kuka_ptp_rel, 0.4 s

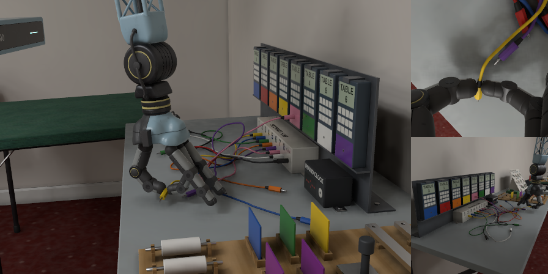R joints 25 54 1 117 -2 4 -5, 574 -235 22, 7 -3 -100, 95 -31 8, 3, tips 0 -15 157, 30 108 170, 0 12 159, -30 110 169. Torso joints 628. Base. Camera 704 -1193 411, -5 96 -27, 100 4 -3

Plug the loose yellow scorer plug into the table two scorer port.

PTP_REL {A1 0.64, A2 -3.03, A3 0.71, A4 3.22, A5 -0.05, A6 -3.25, A7 -0.13}
GRIP(0.0)
SET_index({index_x 0.0, index_y -1.2, index_z 0.7})
SET_middle({middle_x 0.0, middle_y -0.9, middle_z 0.0})
SET_ring({ring_x 0.0, ring_y -3.8, ring_z 2.7})
